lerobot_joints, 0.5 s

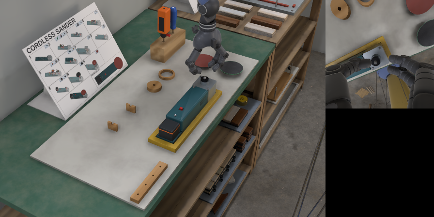R joints 92 55 -121 121 -63 -12 -69, 569 -323 129, -2 3 -100, -76 -65 0, 40, tips 0 -32 159, 15 31 161, -15 30 162. Torso joints 930. Base. Camera 437 1167 1158, 15 -76 -63, -98 -19 0
{"j1.pos": 92.1, "j2.pos": 55.4, "j3.pos": -121.0, "j4.pos": 121.1, "j5.pos": -63.0, "j6.pos": -11.9, "j7.pos": -68.8, "grip.pos": 26, "thumb_x.pos": 0.0, "thumb_y.pos": -31.9, "thumb_z.pos": 159.2, "index_x.pos": 15.2, "index_y.pos": 30.6, "index_z.pos": 161.4, "middle_x.pos": -15.2, "middle_y.pos": 30.4, "middle_z.pos": 161.6, "t1.pos": 930.5, "forward.pos": 0.0, "left.pos": 0.0, "turn_left.pos": 0.0}

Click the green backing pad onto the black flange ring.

{"j1.pos": 95.9, "j2.pos": 68.8, "j3.pos": -124.4, "j4.pos": 124.6, "j5.pos": -64.3, "j6.pos": -13.8, "j7.pos": -78.9, "grip.pos": 67, "thumb_x.pos": 0.0, "thumb_y.pos": -62.8, "thumb_z.pos": 176.1, "index_x.pos": 15.2, "index_y.pos": 62.6, "index_z.pos": 178.2, "middle_x.pos": -15.2, "middle_y.pos": 61.7, "middle_z.pos": 178.4, "t1.pos": 927.8, "forward.pos": 0.0, "left.pos": 0.1, "turn_left.pos": 0.0}
